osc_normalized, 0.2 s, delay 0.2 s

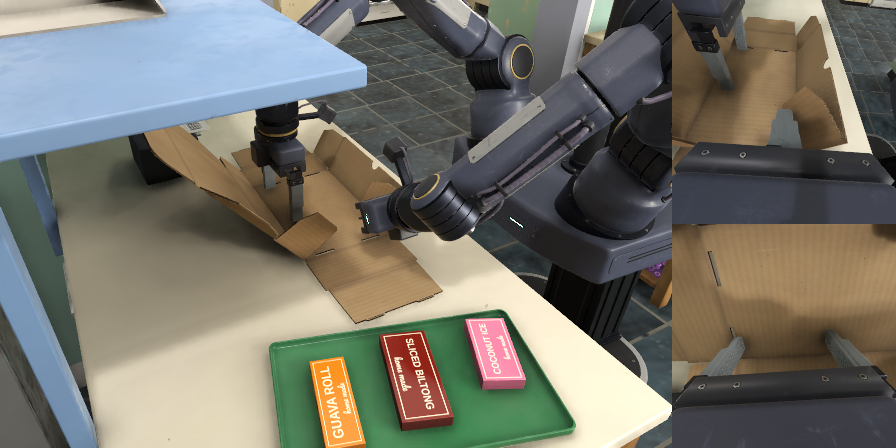R 592 -82 15, 1 0 -100, -8 100 0, 109. L 484 45 35, 5 -85 -53, -100 -6 0, 0. Base. Camera 830 718 542, -32 -75 -58, -92 40 -1

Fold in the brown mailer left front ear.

[0.000, 0.000, 0.000, 0.000, 0.000, 0.000, -1.00, 0.077, 0.118, 0.060, 0.000, 0.000, 0.000, 1.00, 0.000, 0.000, 0.000]
